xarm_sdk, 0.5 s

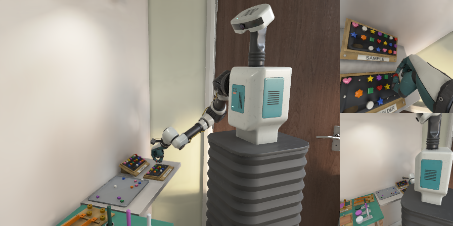R 245 -522 863, 1 -3 -100, 28 -96 3, 2, tips 17 34 106, 18 58 108, 7 43 69, -10 41 62, -21 40 56. Base. Camera 693 866 1445, -35 -92 -19, -93 36 0
arm.set_servo_cartesian([244.8, -521.9, 862.8, 178.1, -0.1, 16.2])
arm.set_gripper_position(17)
arm.move_thumb(17.4, 33.7, 106.1)
arm.move_index(18.3, 57.8, 107.9)
arm.move_middle(6.6, 43.3, 69.3)
arm.move_ring(-9.6, 41.2, 62.1)
arm.move_little(-21.2, 40.2, 55.9)
base.move(0.0, 0.0, 0.0)

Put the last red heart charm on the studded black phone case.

arm.set_servo_cartesian([229.7, -541.2, 855.4, 177.9, 0.0, -1.1])
arm.set_gripper_position(0)
arm.move_thumb(17.3, 34.7, 105.1)
arm.move_index(18.2, 54.8, 106.5)
arm.move_middle(6.6, 43.3, 69.2)
arm.move_ring(-9.7, 41.4, 62.0)
arm.move_little(-20.9, 40.2, 55.9)
